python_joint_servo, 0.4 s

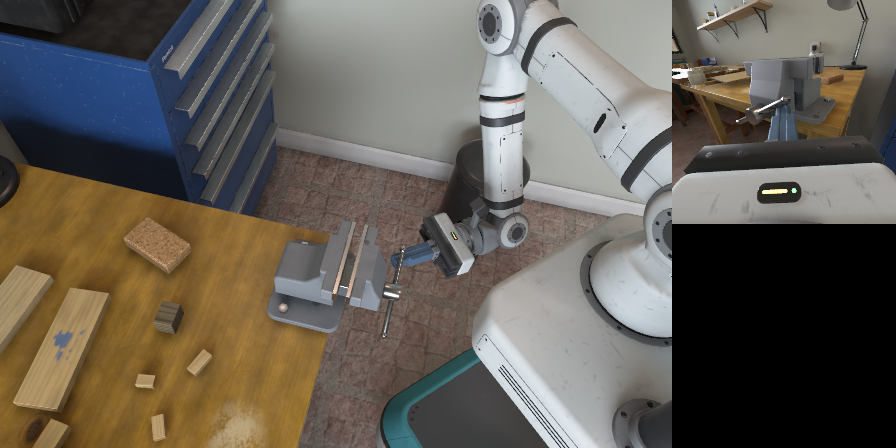R joints 9 84 128 -90 -91 -32, 337 183 58, 16 99 1, 99 -16 1, 0. Torso joints 594. Camera 10 557 823, 48 -34 -81, -52 -85 5
arm.servo_j([0.153, 1.459, 2.226, -1.567, -1.585, -0.556])
arm.gripper.move(0.000)
torso.move(0.594)

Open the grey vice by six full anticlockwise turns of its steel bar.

arm.servo_j([-0.066, 1.420, 2.436, -1.405, -1.735, -0.714])
